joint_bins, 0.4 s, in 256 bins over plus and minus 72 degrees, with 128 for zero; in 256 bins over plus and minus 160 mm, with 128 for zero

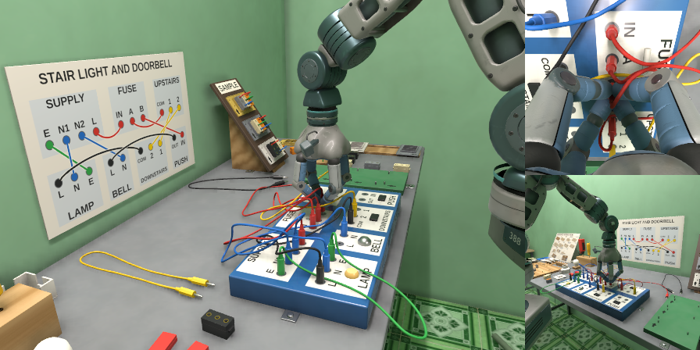R joints -17 77 24 110 0 46 20, 406 -268 75, 0 0 -100, 18 -98 0, 4, tips 0 -13 153, 12 0 153, 0 10 152, -11 0 152. Torso joints 572. Base. Camera 651 449 396, -16 -93 -33, -98 18 -5

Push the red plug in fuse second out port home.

128 128 130 128 128 125 128 0 128 128 128 128 128 128 128 128 128 128 128 128 128 128 128 128
